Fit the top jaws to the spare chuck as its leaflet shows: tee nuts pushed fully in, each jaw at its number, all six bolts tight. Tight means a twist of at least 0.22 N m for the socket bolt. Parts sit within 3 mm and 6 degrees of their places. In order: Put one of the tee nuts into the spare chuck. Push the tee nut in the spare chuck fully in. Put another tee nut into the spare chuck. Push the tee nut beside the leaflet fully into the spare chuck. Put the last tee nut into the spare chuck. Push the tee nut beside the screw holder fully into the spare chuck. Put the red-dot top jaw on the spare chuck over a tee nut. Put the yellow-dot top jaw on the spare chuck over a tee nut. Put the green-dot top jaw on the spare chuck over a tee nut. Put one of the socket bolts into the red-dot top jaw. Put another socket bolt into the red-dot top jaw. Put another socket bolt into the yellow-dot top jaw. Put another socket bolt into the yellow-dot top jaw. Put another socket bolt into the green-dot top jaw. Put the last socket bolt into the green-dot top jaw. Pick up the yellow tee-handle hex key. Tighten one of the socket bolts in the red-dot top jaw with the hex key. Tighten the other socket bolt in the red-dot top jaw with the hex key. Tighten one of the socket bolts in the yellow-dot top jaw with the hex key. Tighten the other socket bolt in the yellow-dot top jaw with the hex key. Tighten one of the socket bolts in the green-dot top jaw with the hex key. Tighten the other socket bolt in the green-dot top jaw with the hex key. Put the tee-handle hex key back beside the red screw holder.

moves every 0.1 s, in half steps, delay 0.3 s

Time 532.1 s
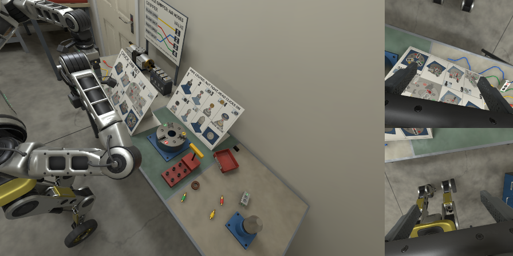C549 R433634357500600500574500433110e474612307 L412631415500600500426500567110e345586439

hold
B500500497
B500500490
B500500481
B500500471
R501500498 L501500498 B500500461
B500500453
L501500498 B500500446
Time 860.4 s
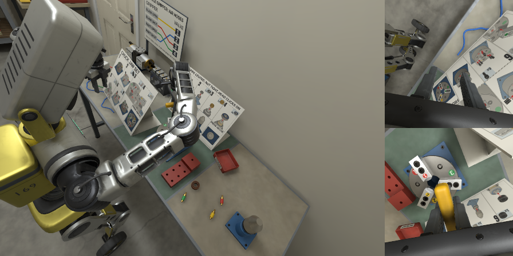C549 R506651404500600500432500573017e513601333 L415655422500600500540500592043e346616434

R502500501500388500500
R500500500500388500500e501504498
R500500500500386500500
R500498500500386500500
R500500500500386500500
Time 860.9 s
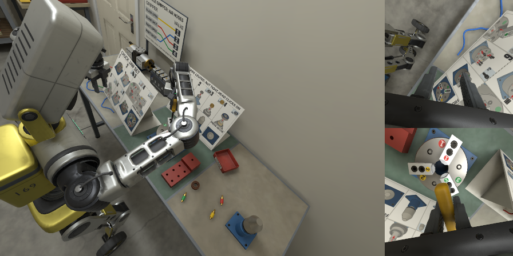C549 R506651404500600500401500484017e514604333 L415655422500600500540500592043e346616434

R500500500500386500500
R500500500500386500500
R500500500500386500500
R500500500500388500500
R499500502498388499500
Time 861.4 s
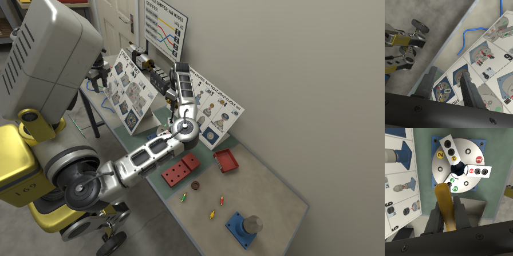C549 R506651404500600500469500405017e515607333 L415655422500600500540500592043e346616434

R499500502498386499500
R500500500500386500500
R500500500500394500500
R500502500500434500500
R498506499
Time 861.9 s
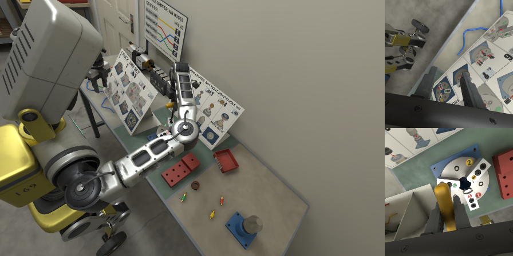C549 R506651404500600500570500429017e515609334 L415655422500600500540500592043e346616434

R500508500
R500508500500500500500
hold
hold
hold
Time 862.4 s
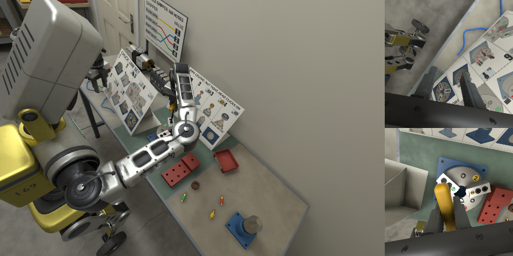C549 R506652404500600500592500461017e515610334 L415655422500600500540500592043e346616434

R500500500499548502500e497490500
R500500500499598502500
R498500499500614500500
R498500499500616500500
R500500500499616502500
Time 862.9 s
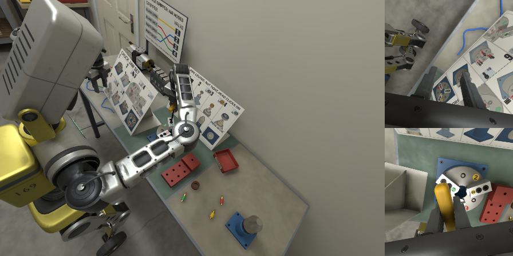C549 R506653404500600500572500431017e515609334 L415655422500600500540500592043e346616434

R500500500499616502500
R498500499500616500500
R500500497500616500500
R501500498500616500500
R500500500500616500500
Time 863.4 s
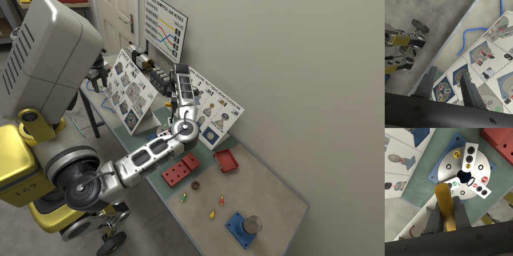C549 R506653404500600500470500405017e515607333 L415655422500600500540500592043e346616434

R500500500500616500500
R500500500500616500500e497486497
R498500499500616500500
R498500499500616500500
R500500500500616500500
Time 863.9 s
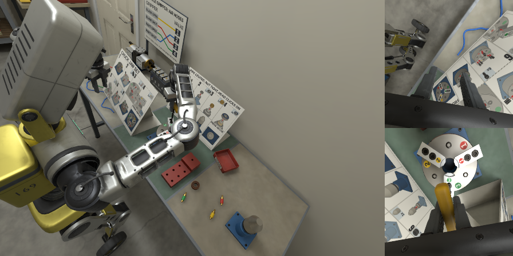C549 R506653404500600500401500485017e515605333 L415655422500600500540500592043e346616434

R500500500500616500500
R500500500498616499500
R500500500500616500500
R500500500500616500500e493482499
R500500500500616500500
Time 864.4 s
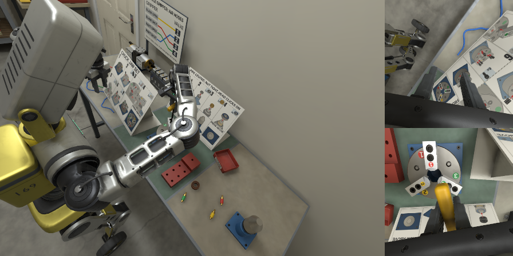C549 R506653404500600500442500582017e514602333 L415655422500600500540500592043e346616434

R500498500498616499500
R500498500498616499500
R500498500500616500500
R500498497500606500500
R500490497
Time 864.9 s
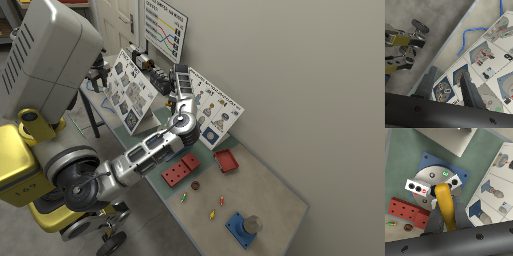C549 R506653404500600500538500593017e512598333 L415655422500600500540500592043e346616434

R500484500498494499500
R500488500497438500500
R498496499499402502500
R501500498500390500500
R501500498500388500500
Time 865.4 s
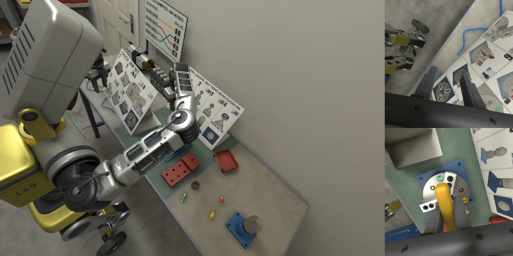C549 R506651404500600500575500566017e511597333 L415655422500600500540500592043e346616434

R500500500500388500500
R500500500500388500500
R500500500500386500500
R500500500502386501500
R500500500500386500500
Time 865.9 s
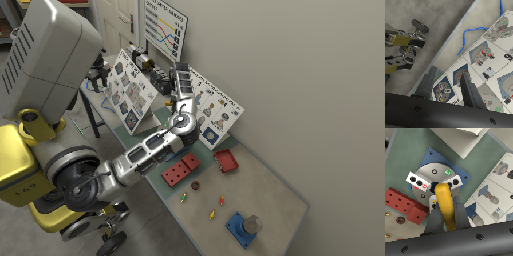C549 R506651404500600500479501598017e513601333 L415655422500600500540500592043e346616434

R500500500500386500500e502504501
R500500500500388500500
R502498501500388500500
R500500500500386500500
R500500500500386500500
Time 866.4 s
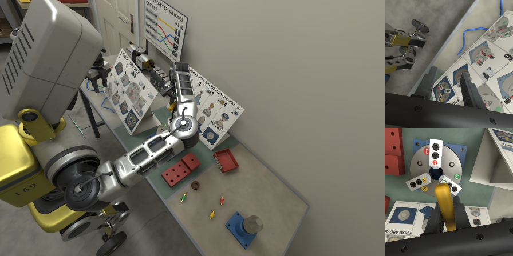C549 R506651404500600500401500516017e514603333 L415655422500600500540500592043e346616434

R500500500500386500500
R500500500500386500500
R500500500500386500500
R500500500500386500500
R500500500500388500500
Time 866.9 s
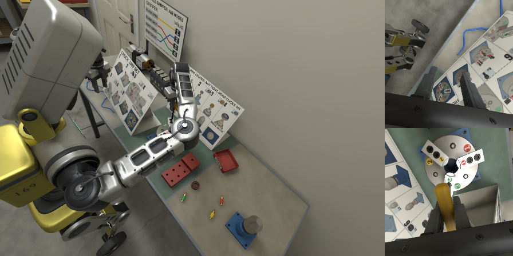C549 R506651404500600500432500427017e515606333 L415655422500600500540500592043e346616434

R499500502500388500500
R499498502498386499500
R500500500498386499500
R500500500500386500500
R500500500500394500500
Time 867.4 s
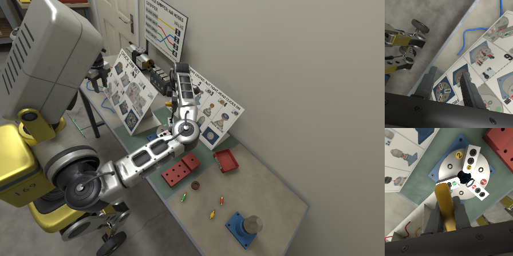C549 R506651404500600500543500410017e515609334 L415655422500600500540500592043e346616434

R500502500500434500500
R500506500
R500508500
R500508500500500500500
hold
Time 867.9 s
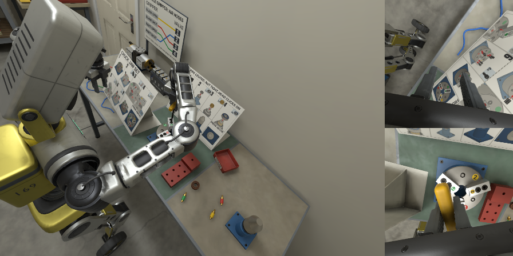C549 R506652404500600500592500462017e515610334 L415655422500600500540500592043e346616434

R498502499
hold
hold
R500500500499548502500e497490500
R500500500499598502500
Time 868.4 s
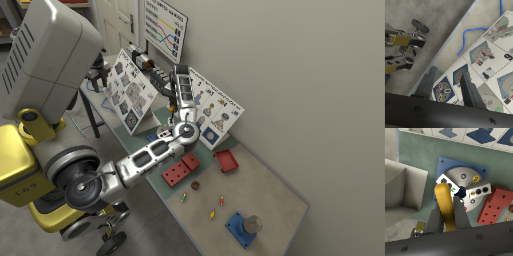C549 R506653404500600500592500462017e516611334 L415655422500600500540500592043e346616434

R498498499500616500500
R498498499500616500500
R500498500499616502500
R500498500499616502500
R498498499500616500500
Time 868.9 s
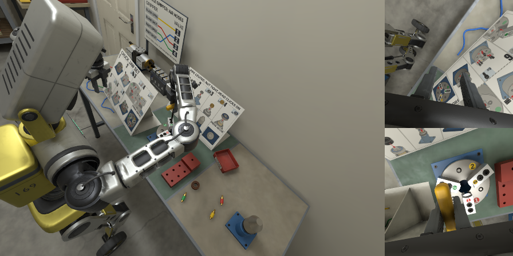C549 R506654404500600500546500411017e515609333 L415655422500600500540500592043e346616434

R500498497500616500500
R501498498500616500500
R500498500500616500500
R498498499500616500500
R498498499500616500500e497484497
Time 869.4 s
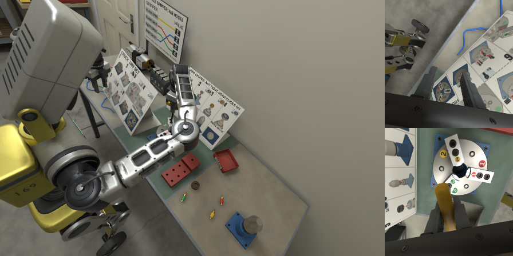C549 R506654404500600500440500420017e515607333 L415655422500600500540500592043e346616434

R500498500500616500500
R500498500500616500500
R500498500500616500500
R500498500500616500500
R498498499498616499500
